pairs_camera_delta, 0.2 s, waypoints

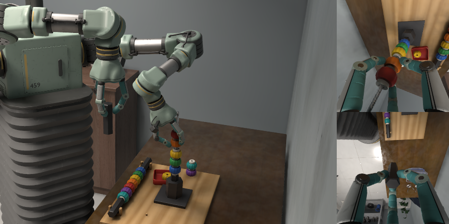R -170 -8 1217, -5 93 38, 67 31 -68, 21, tips 0 -19 146, 17 9 146, -16 8 146. L 25 101 1538, 40 81 43, -90 44 0, 38, tips 0 26 146, 23 -14 147, -25 -15 147. Base. Camera 925, 5 -92 -38

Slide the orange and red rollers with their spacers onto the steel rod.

R: position x=+0 y=+0 z=+0 grip=-15 thumb thumb_x=+0 thumb_y=+9 thumb_z=-4 index index_x=-10 index_y=-7 index_z=-5 middle middle_x=+10 middle_y=-7 middle_z=-6 | L: position x=-1 y=+12 z=+6 rotation rx=+0.1 ry=+0.1 rz=-0.1 grip=-15 thumb thumb_x=+0 thumb_y=-2 thumb_z=-1 index index_x=-2 index_y=+2 index_z=-1 middle middle_x=+3 middle_y=+2 middle_z=-1 | base forward=+0 left=+0 turn_left=+0.0
